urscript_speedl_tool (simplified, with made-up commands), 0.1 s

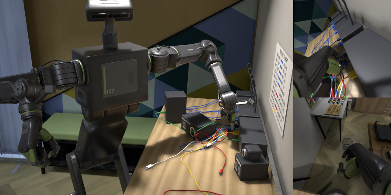R -269 505 840, 54 84 1, -33 22 -92, 8, tips 18 31 106, 18 64 108, 6 44 74, -10 40 66, -21 39 60. L 431 742 1567, 10 99 1, -20 4 -98, 9, tips 18 -32 125, 24 -56 126, 7 -55 124, -10 -43 56, -22 -41 51. Base. Camera 794, 0 35 94, 100 0 0

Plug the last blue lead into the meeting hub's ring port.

right: speedl(in_tool([0.000, 0.000, 0.000, 0.00, 0.00, 0.00]), a=5)
right: rq_move(234)
right: set_thumb([0.000, 0.000, 0.000])
right: set_index([0.000, 0.000, 0.000])
right: set_middle([0.000, 0.000, 0.000])
right: set_ring([0.000, 0.000, 0.000])
right: set_little([0.000, 0.000, 0.000])
left: speedl(in_tool([0.016, 0.004, 0.000, 0.00, 0.00, 0.00]), a=5)
left: rq_move(255)
left: set_thumb([0.000, 0.000, 0.000])
left: set_index([0.000, 0.000, 0.000])
left: set_middle([0.000, 0.000, 0.000])
left: set_ring([0.000, 0.000, 0.000])
left: set_little([0.000, 0.000, 0.000])
set_base([0.000, 0.000, 0.00])
